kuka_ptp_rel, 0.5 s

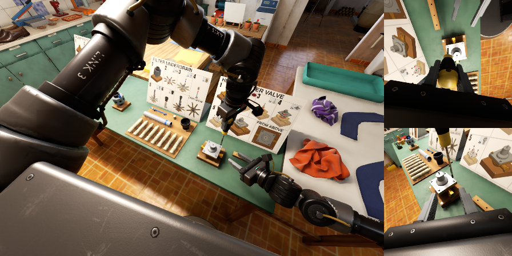R joints 43 45 -92 123 11 -31 -131, 448 -65 132, 55 72 -42, 79 -61 0, 46. L joints 113 -5 -124 88 -54 24 -121, 526 7 245, 0 0 -100, -82 57 0, 33. Torso joints 816. Base. Camera 121 23 705, 58 20 -79, 32 -95 0

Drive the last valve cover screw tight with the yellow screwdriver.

R: PTP_REL {A1 -0.05, A2 0.03, A3 0.00, A4 0.07, A5 0.06, A6 -0.01, A7 -0.09}
L: PTP_REL {A1 -5.34, A2 3.53, A3 10.67, A4 2.00, A5 -11.72, A6 -6.36, A7 57.03}
L: GRIP(0.2)
